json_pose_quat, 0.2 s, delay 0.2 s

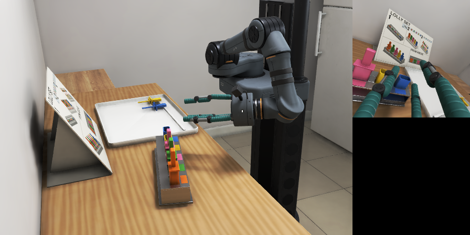R 421 306 156, 86 -50 -10, -7 -29 95, 56. Base. Camera 770 1317 568, -27 -89 -37, -95 30 -4
{"arm": {"position": [0.421, 0.306, 0.156], "rotation": [0.528, 0.688, 0.272, 0.416], "gripper": 0.056}, "base": [0.000, 0.000, 0.000]}

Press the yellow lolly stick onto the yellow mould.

{"arm": {"position": [0.402, 0.235, 0.152], "rotation": [0.500, 0.759, 0.142, 0.391]}}
